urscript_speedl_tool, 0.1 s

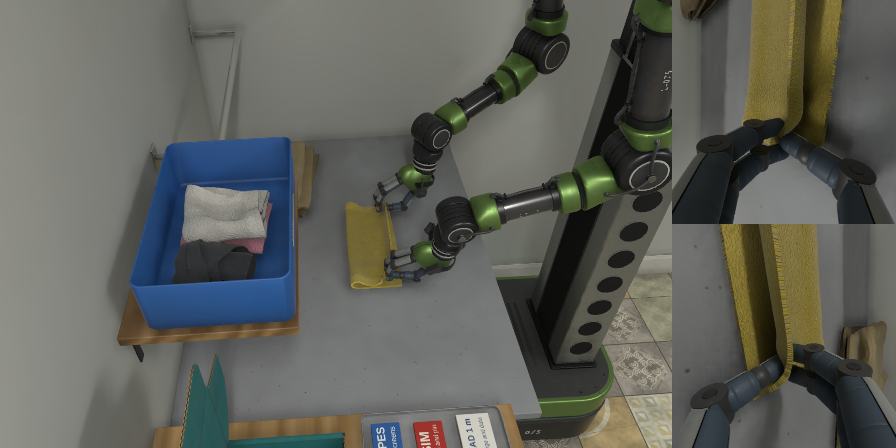R 87 972 1097, -73 66 -17, -67 -74 -3, 0, tips 0 -6 141, 12 7 144, -12 8 144. L 97 974 869, -74 65 18, 67 75 3, 0, tips 0 5 142, 12 -8 146, -12 -1 143. Base. Camera 1001, -2 68 73, 100 3 0

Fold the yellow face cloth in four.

speedl(in_tool([0.002, 0.004, -0.006, 0.00, 0.00, 0.00]), a=5) # right
rq_move(255) # right
set_thumb([0.000, -0.026, 0.016]) # right
set_index([0.000, 0.020, 0.011]) # right
set_middle([0.000, 0.020, 0.011]) # right
speedl(in_tool([0.003, -0.002, -0.002, 0.00, 0.00, 0.00]), a=5) # left
rq_move(255) # left
set_thumb([0.000, 0.025, 0.012]) # left
set_index([0.000, -0.021, 0.007]) # left
set_middle([0.000, -0.023, 0.008]) # left
set_base([0.000, 0.000, 0.00])
